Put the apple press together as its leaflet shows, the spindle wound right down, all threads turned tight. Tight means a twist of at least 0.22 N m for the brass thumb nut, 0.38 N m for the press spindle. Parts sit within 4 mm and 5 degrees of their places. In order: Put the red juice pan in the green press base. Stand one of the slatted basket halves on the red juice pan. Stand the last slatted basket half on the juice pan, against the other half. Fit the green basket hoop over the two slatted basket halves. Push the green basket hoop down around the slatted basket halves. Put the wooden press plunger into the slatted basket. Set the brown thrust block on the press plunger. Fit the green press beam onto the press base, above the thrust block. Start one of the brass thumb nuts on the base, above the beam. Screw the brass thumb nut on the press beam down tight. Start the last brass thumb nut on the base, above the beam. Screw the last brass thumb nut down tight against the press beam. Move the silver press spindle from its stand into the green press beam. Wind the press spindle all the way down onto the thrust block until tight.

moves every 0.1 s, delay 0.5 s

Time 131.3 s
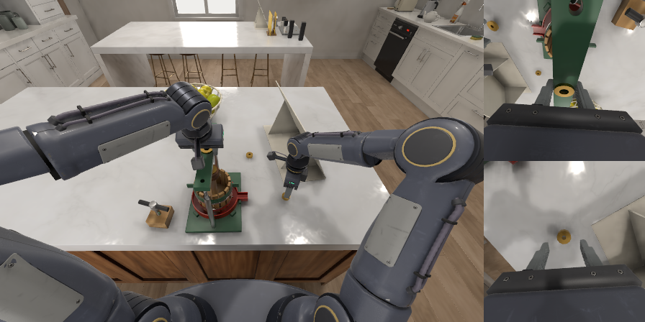C548 R546660353500600500531500595059e577555297 L475605349499591541400500498040e427540265 E500547

L500505498
L500504499
L500503498
L500502498
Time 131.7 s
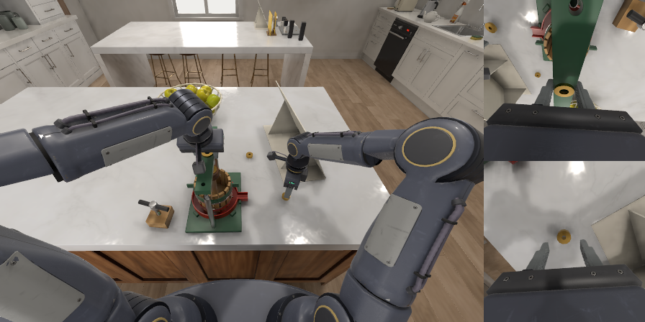C548 R546660353500600500531500595059e577555297 L476609349499591541400500498040e427540266 E500547

hold
hold
hold
L500503498
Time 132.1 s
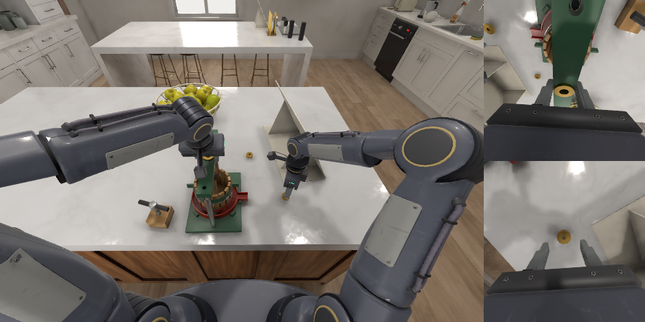C548 R546660353500600500531500595059e577555297 L476613349499591541400500497040e427540267 E500547

L500508498
L500511498
L500511498
L499508498
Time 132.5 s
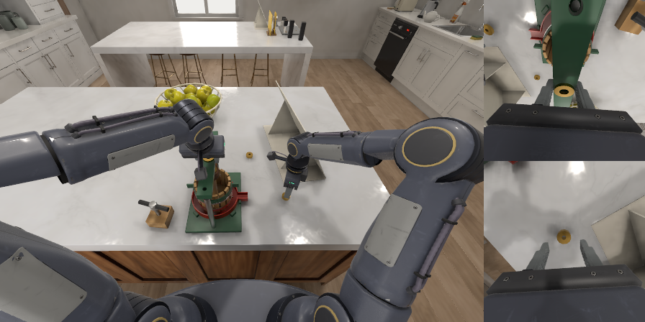C548 R546660352500600500531500595059e577555297 L476614349499591541400500497040e428540267 E500547

L500504498
L500501498
hold
hold
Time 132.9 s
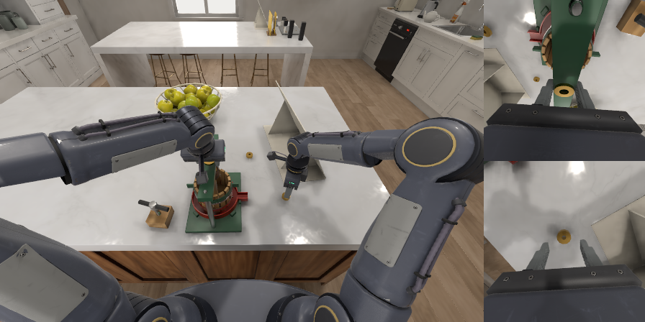C548 R546660352500600500531500595059e577555297 L476618349499591540400500498040e428540268 E500547

L500500499499500500520
hold
hold
hold
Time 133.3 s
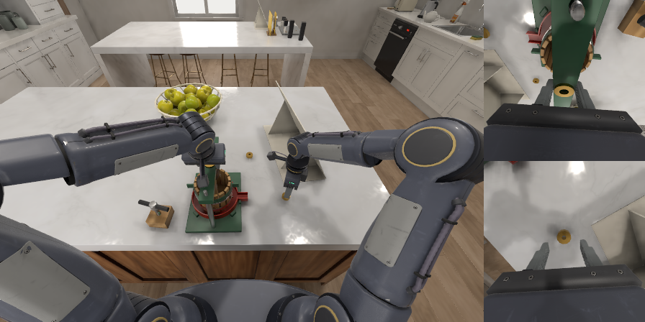C548 R546660352500600500531500595059e577555297 L476621349499591541400500497040e428540269 E500547

hold
hold
R500504499 L499493498
R499512499500498499500 L499481499
R499519498 L500474499
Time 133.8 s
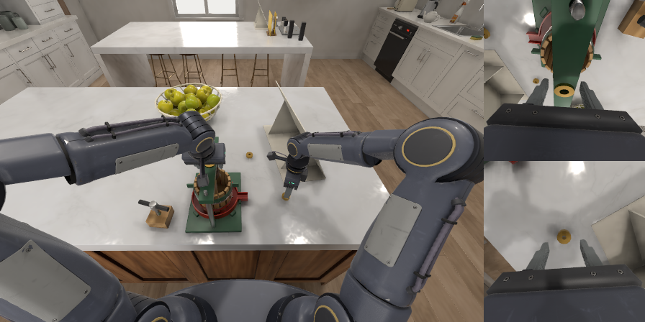C548 R546660353500600500531500595059e577555297 L476621349499592540400500498060e428540270 E500547

R499523498500498500500 L500475499
R500522499 L500483499
R500517499
R500510499
hold
